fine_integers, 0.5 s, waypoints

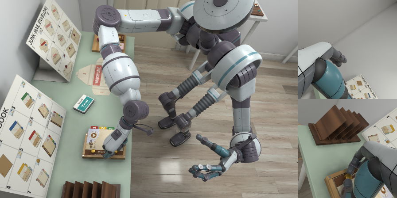R 751 196 828, 0 0 -100, 99 16 1, 4, tips 24 40 133, 27 73 135, 9 55 81. L 515 418 1033, 65 -76 8, -75 -65 -13, 119, tips 21 13 152, 30 -130 154, 6 -130 154. Base. Camera 928 509 1773, -41 -42 -81, -84 52 15
75138,19623,82815,20291,23946,65,407,2442,3962,13261,2738,7336,13482,875,5483,8096,51518,41837,103294,16110,-8813,18559,11900,2136,1350,15194,2995,-12956,15361,579,-13006,15449,0,0,0

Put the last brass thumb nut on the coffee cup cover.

75179,19627,82799,20293,23948,60,881,2433,3729,13267,2727,7639,13491,876,5437,8296,51539,41841,103280,16112,-8811,18556,11900,2134,1348,15194,2996,-12955,15362,579,-13005,15449,0,-4,-2
